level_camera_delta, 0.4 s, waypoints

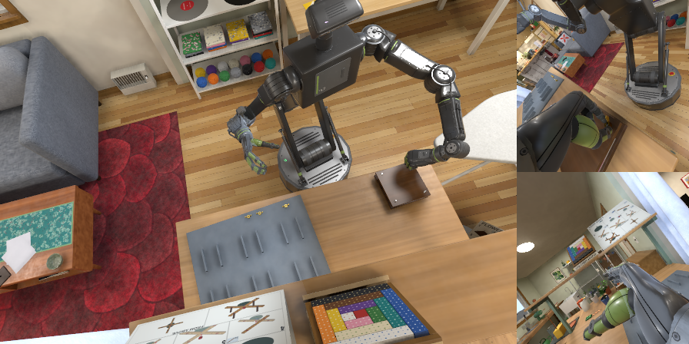R -94 1016 509, 90 8 -43, -39 -32 -86, 96, tips 15 -12 123, 21 106 124, 4 106 125, -13 107 122, -28 104 102. L 501 1313 579, 1 100 -2, 97 -1 -24, 1, tips 17 -36 123, 16 -60 125, 7 -44 68, -10 -42 60, -21 -40 55. Base. Camera 2226, -12 91 40, 99 14 0

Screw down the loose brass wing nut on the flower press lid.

R501500499500500500500 L501488500501460500503t500503500i500497500m500500500r500500499l500500500 B500500500
